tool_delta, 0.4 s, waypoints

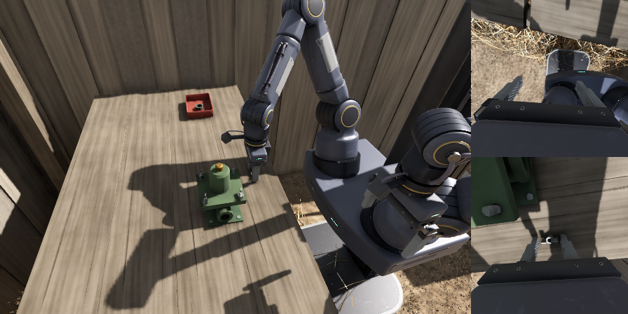R 62 624 632, 0 100 0, -16 0 99, 44. L 308 468 322, 0 100 0, -29 0 96, 110. Base. Camera 641, 0 66 75, 100 0 0

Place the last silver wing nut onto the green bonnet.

R500500500500500500474 L500500500 B500500500
